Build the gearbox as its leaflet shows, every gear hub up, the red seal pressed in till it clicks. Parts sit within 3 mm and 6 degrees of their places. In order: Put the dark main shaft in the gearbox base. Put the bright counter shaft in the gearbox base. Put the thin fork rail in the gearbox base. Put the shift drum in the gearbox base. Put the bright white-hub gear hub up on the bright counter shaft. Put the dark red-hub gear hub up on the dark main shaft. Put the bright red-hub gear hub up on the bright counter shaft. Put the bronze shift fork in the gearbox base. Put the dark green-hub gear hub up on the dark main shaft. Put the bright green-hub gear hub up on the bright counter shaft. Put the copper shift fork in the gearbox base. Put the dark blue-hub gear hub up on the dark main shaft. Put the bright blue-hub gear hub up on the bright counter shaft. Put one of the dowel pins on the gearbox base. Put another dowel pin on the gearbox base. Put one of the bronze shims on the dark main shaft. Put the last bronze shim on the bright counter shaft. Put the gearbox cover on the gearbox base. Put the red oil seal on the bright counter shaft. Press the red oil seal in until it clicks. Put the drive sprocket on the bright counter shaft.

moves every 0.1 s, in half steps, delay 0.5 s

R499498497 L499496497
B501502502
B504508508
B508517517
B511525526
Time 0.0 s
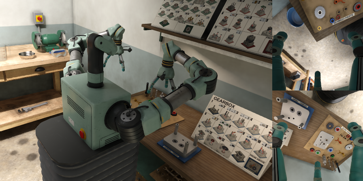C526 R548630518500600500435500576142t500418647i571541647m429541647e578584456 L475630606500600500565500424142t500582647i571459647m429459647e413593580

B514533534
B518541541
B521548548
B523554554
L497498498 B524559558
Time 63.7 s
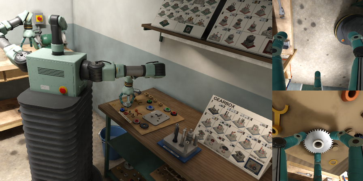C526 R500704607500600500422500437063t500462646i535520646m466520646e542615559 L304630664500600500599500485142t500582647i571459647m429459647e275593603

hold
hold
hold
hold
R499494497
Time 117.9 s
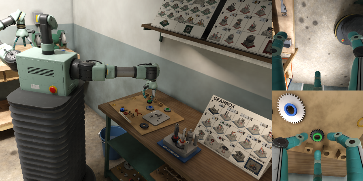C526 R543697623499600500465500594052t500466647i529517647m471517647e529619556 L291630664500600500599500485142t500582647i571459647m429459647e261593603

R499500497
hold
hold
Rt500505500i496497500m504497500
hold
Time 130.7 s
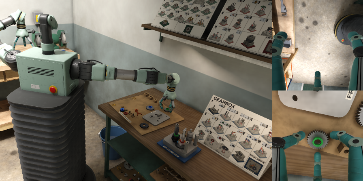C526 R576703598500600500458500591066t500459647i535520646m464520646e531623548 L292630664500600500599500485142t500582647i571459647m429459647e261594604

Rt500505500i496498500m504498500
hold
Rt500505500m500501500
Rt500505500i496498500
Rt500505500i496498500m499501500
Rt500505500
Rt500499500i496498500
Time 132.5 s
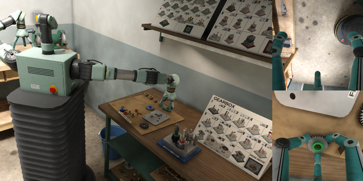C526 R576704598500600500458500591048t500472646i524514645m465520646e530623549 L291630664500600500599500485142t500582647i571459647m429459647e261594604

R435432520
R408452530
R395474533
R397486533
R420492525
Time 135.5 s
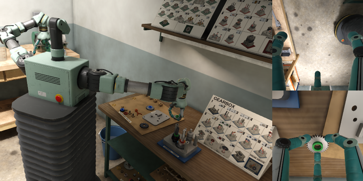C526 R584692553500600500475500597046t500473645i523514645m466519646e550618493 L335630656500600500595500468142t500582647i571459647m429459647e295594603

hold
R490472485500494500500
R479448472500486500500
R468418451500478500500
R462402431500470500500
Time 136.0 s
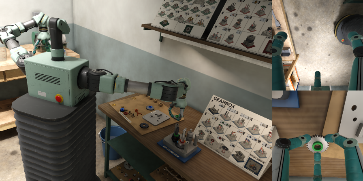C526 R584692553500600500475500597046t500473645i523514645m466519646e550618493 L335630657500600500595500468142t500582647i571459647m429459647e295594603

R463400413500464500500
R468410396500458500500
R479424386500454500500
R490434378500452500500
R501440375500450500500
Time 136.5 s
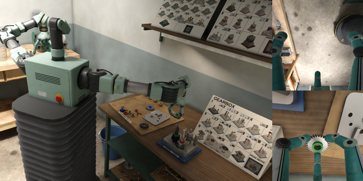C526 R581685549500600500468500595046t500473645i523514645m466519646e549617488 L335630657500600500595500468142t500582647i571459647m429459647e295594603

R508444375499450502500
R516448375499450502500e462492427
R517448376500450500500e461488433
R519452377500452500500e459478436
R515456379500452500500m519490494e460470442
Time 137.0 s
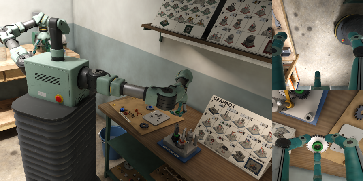C526 R577669529500600500443500582046t500473645i523514645m466519646e544615469 L335630656500600500595500468142t500582647i571459647m429459647e295594603

R511468390498458499500e461476447
R506480411498464499500e467484457
R502490441500476500500e478488473
R499496467500486500500
hold
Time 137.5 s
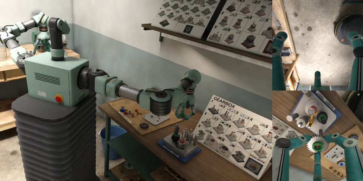C526 R580660506500600501420499560046t500473645i523514645m466519646e536613454 L335630657500600500595500468142t500582647i571459647m429459647e295593603

hold
hold
hold
R500510493
R500526488
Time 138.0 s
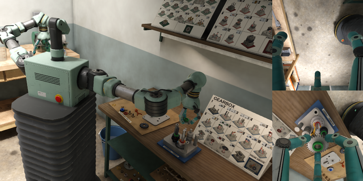C526 R581658492500600500410500543046t500474645i523514645m467520646e530610446 L335630656500600500595500468142t500582647i571459647m429459647e295594603

R500538484
R499544481
R497542485
R497538489
R498534496
R498536499
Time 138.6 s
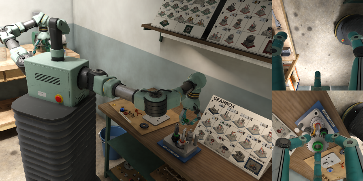C526 R581659491500600500410500543046t500474645i523514645m467520646e529610445 L335630657500600500595500468142t500582647i571459647m429459647e295594603

R498546499e502526501 Le502498501
R498560499e502532504
R499572497e502538504
R499578497
R499572497
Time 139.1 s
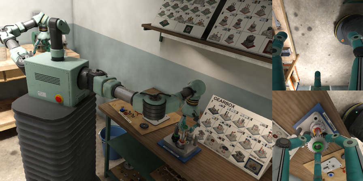C526 R582668489500600500410500543046t500474645i523514645m467520646e528613444 L335630656500600500595500468142t500582647i571459647m429459647e295594603

R498560499t500510497i486495495m518489494
R498540499
hold
hold
hold
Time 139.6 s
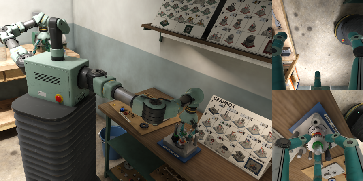C526 R582678489500600500410500543046t500474645i523514645m467520646e528619444 L335630657500600500595500468142t500582647i571459647m429459647e295593603

hold
Rt500507497i489496496m514492496
R497496498500498500500t500502499i496499499m505497499
Rt500499500i501500500m499500500
R499496497500500500500t500498500i502501500m498501500
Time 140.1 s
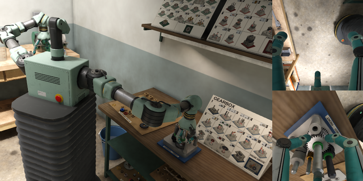C526 R582688489500600500410500543046t500474646i523514645m466519646e528622444 L335630657500600500595500468142t500582647i571459647m429459647e295593603

R499492497t500497500i503502500m498502500
R498486499m498501500
R498470499t500498500
R498450499t500496500i503501500m499500500
R498430499t500495500i504501500m502499500
R498418499i504501501m504498500e499472497
R498412499t500498501m506497500e503472499
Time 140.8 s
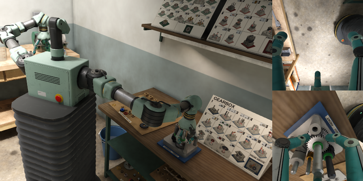C526 R582688489500600500410500543051t500471646i525515646m464521647e528621444 L335630657500600500595500468142t500582647i571459647m429459647e295593603

R498410499
R498416499
R498428499
R498450499
hold
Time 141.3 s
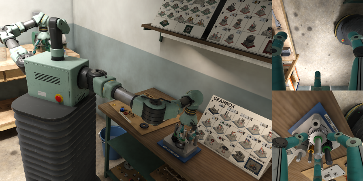C526 R582679489500600500410500543058t500465646i530517646m464520647e528618444 L335630657500600500595500468142t500582647i571459647m429459647e295593603

hold
R498494499
hold
hold
R480498526500496500500t500509500i493496500m507496500
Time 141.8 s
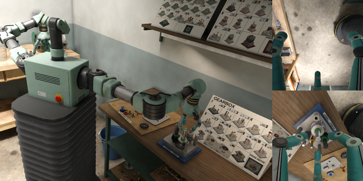C526 R582665489500600500410500543056t500465647i531518647m469518647e528612444 L335630657500600500595500468142t500582647i571459647m429459647e295593603

R461500554500490500500t500502500i498499500m502499500
R439502587500482500500t500506498i492496498m508496498
R425504609500476500500t500506500i495497500m504497500e523516528
R416510620500474500500t500505500i496498500e530520536
R411518624500474500500t500503501i497498501m503498501e537522547
R411526624500474500500t500501500i499499500m502499500
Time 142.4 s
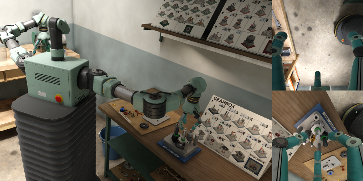C526 R581663489500600500410500543053t500466647i530517647m470517647e528611444 L335630657500600500595500468142t500582647i571459647m429459647e295593603

R413532625502474501500t500507498i492495497m508496497
R413536625502472501500t500501500i499499500m502499500
R413538625502472501500t500504498i495497498m505497498
R413538625502472501500t500498501i502502502m498501502
R411540624502474501500i502501501
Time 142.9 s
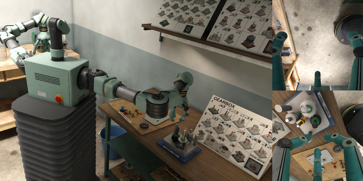C526 R569665509500600500405500530037t500474647i523513646m476513647e532614449 L335630657500600500595500468142t500582647i571459647m429459647e295593603

R411540624502474501500m498501501
R411540624502474501500
R413540625500474500500
R413538625500474500500
R413538625501474498500e521508654
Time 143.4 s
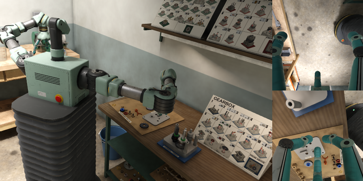C526 R553672533500600500401500512027t500478645i518510645m481511645e541615464 L335630657500600500595500468142t500582647i571459647m429459647e295593603

R414540623503474499500e508512656
R416540620502474501500e500514651
R421540611502476501500e490516647
R433542595502480501500
R445542574502484501500 L499498497
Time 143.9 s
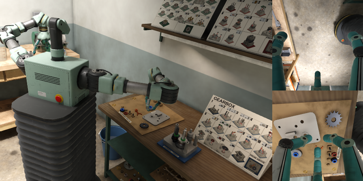C526 R536680557500600499400500495031t500476647i521512647m480512646e549616488 L335630657500600500595500468142t500582647i571459647m429459647e295593603

R465532547
R481518524
hold
hold
hold
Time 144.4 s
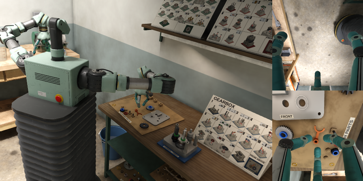C526 R521688580500600500402500479031t500476647i521512647m480512646e549619516 L335630657500600500595500468142t500582647i571459647m429459647e295594603

hold
R500522500
R500544500
R500560500
R501560498
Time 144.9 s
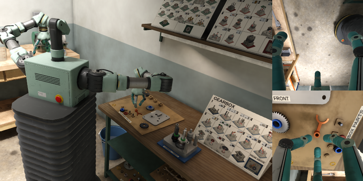C526 R517692586500600500403500475031t500476647i521512647m480512646e548621524 L335630657500600500595500468142t500582647i571459647m429459647e295594603

R501544498501498498500
hold
hold
R499502497500500500500
hold
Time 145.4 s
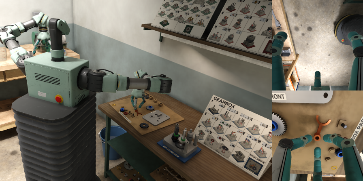C526 R517699586500600500403500475031t500476647i521512647m480512646e548623524 L335630657500600500595500468142t500582647i571459647m429459647e295594603

hold
Rt500504500i496498500m503498500
Rt500505500m504498500
Rt500505500i496498500m504498500
Rt500505500i496498500m504498500
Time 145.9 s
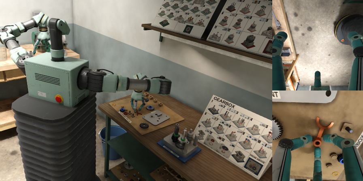C526 R517703586500600500403500474031t500476647i521512647m480512646e547626525 L335630657500600500595500468142t500582647i571459647m429459647e295594603

Rt500505500i496498500m504498500
Rt500505500i496498500m504498500
Rt500501500i499500500m504498500
Rt500503498i496497498m503498498
Rt500508496i490494495m509494495
Rt500510495i487492493m511493493
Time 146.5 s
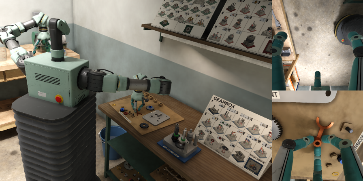C526 R517703586500600500403500474021t500482647i516509647m484509646e547626525 L335630657500600500595500468142t500582647i571459647m429459647e295594603

R501496498
R499492497i489493494
R499484497
R499468497m510495495
R500450500
R500436500
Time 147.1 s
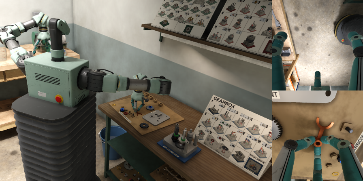C526 R517703586500600500403500474015t500485646i514508647m486508646e547626525 L335630657500600500595500468142t500582647i571459647m429459647e295594603

R500432500
R499448497
R499468497
hold
hold
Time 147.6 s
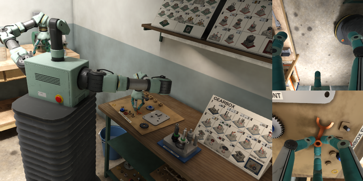C526 R517700586500600500403500474015t500485646i514508647m487508646e548625525 L335630657500600500595500468142t500582647i571459647m429459647e295594603

hold
hold
R514488480500510500500
R530480460500522500500
R551470437500536500500
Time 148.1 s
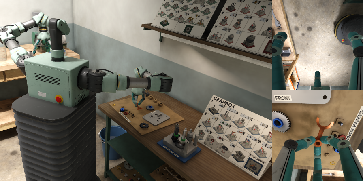C526 R517691586500600500403500474015t500485646i514508647m487508646e548621524 L335630657500600500595500468142t500582647i571459647m429459647e295594603

R564464422500546500500
R571460412500552500500
R573458411500554500500
R573458408500554500500
R574458409500554500500
R574458409500554500500
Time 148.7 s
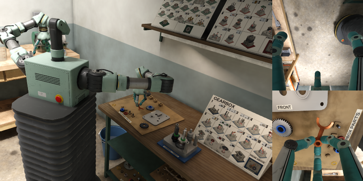C526 R520689582500600500402500482015t500485646i514508647m487508646e549620518 L335630657500600500595500468142t500582647i571459647m429459647e295594603

R574458409500554500500
R574458406498554499500
R574458406498554499500
R573458408498554499500
R574458409500556500500
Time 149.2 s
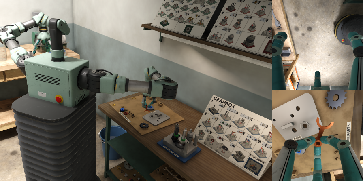C526 R534682566500600500401500517015t500485646i514508647m487508646e550617497 L335630657500600500595500468142t500582647i571459647m429459647e295594603

R574458409500556500500
R573458408500554500500
R573458408500554500500
R573458408498554499500
R574460409498554499500e480500456
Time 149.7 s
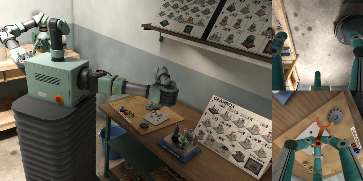C526 R548675549500600500413500550015t500485646i514508647m487508646e547616478 L335630657500600500595500468142t500582647i571459647m429459647e295594603

R574462409498554499500e484500460
R574464409500554500500e483502467
R573470408500554500500i488493493
R573476408500554500500
R570486409498554499500
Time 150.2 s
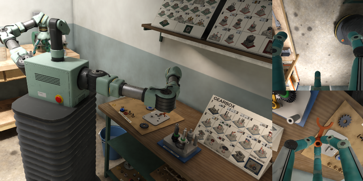C526 R561668533500600501434500575015t500485646i514508647m487508646e542615464 L335630657500600500595500468142t500582647i571459647m429459647e295594603

R560504422498548499500
R549522436498538499500
R532524458
R516516477500512500500t500510496i488492493m511494495
Rm511494494
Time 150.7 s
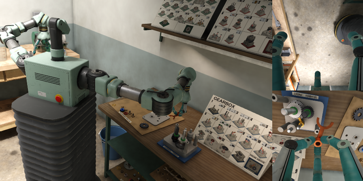C526 R576662516500600500465500594015t500485646i514508646m487508646e538615457 L335630657500600500595500468142t500582647i571459647m429459647e295593603

Rt500510495i487492492m512494494
hold
Ri486491492m512493493
R498498499t500511495m513493493
R497508501501500498500
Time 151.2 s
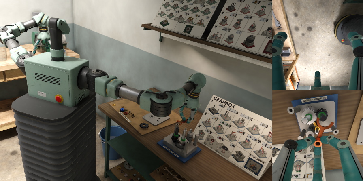C526 R586664504500600500490500600015t500485646i514508646m487508646e536615455 L335630657500600500595500468142t500582647i571459647m429459647e295593603

R496520500i485491491
R496530500m514493492
R497534498t500512494
R498534499i484490491m514492492
R498536499i484490490
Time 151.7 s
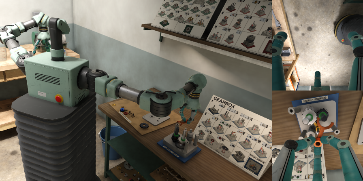C526 R586664503500600500492500600015t500486646i514508646m487508646e536615455 L335630657500600500595500468142t500582647i571459647m429459647e295593603

R498544499500496500500e501518503
R499556497500492500500e501522503
R499560497500490500500
R499556497
R498538499
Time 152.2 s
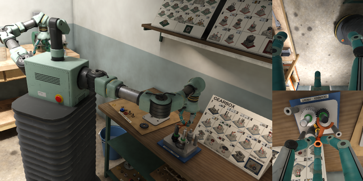C526 R586670503500600500492500600014t500486646i514508646m487508646e536617454 L335630657500600500595500468142t500582647i571459647m429459647e295593603

R498522499501502498500
R498508499501508498500
R498502499500510500500
R498498499500512500500
R498498499500512500500
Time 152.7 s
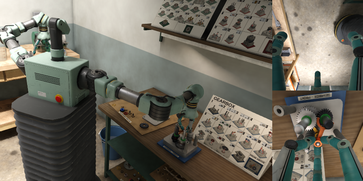C526 R586679503500600500488500599014t500486646i514508646m487507646e536620454 L335630657500600500595500468142t500582647i571459647m429459647e295593603

R498498499500512500500
R498500499
R498502499500500500500
R498504499500492500500
R498504499
